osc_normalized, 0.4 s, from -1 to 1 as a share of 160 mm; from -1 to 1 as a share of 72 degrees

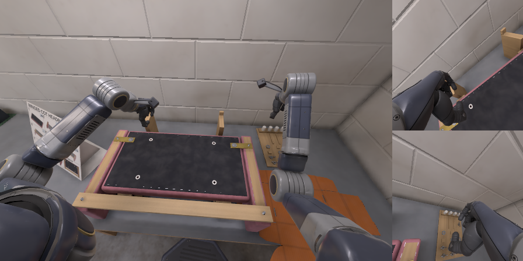R 655 -249 300, 0 0 -100, 94 -35 0, 18, tips 17 24 106, 17 70 108, 6 44 74, -10 40 66, -22 39 60. L 526 276 302, 0 0 -100, -100 0 0, 18, tips 17 -24 106, 17 -70 108, 6 -44 74, -10 -40 66, -21 -40 59. Base. Camera 115 12 739, 66 10 -75, 16 -99 0

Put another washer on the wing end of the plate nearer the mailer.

[-0.006, -0.004, 0.003, 0.000, 0.000, 0.000, 0.62, 0.000, 0.000, 0.000, 0.000, 0.000, 0.000, 0.000, 0.000, 0.000, 0.000, 0.000, 0.000, 0.000, 0.000, 0.000, -0.007, -0.004, 0.004, 0.000, 0.000, 0.000, 0.62, 0.000, 0.000, 0.000, 0.000, 0.000, 0.000, 0.000, 0.000, 0.000, 0.000, 0.000, 0.000, 0.000, 0.000, 0.000, 0.181, -0.547, -0.057]
